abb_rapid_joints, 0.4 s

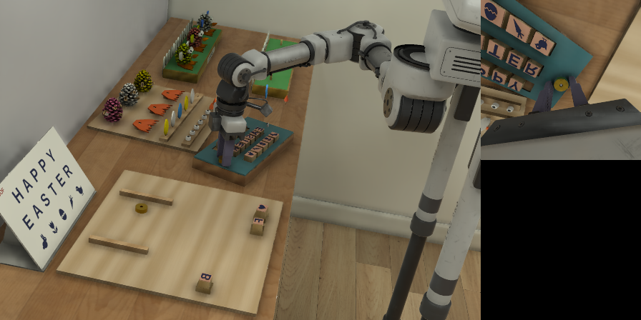R joints 80 91 -97 123 -94 84 -163, 623 -127 847, 0 0 -100, -45 89 0, 32. Torso joints 633. Base. Camera 466 1363 1661, 7 -88 -48, -98 -15 13
MoveAbsJ [79.5,90.7,-97.2,123.1,-93.6,83.5,-162.9], vmax, fine, tool0;
g_MoveTo 32.1;
Set_torso [632.8];
Set_base [0.0,0.0,0.0];

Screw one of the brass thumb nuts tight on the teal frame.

MoveAbsJ [79.5,90.9,-97.1,123.2,-93.4,83.6,-164.7], vmax, fine, tool0;
g_MoveTo 17.3;
Set_base [0.0,-0.1,0.0];
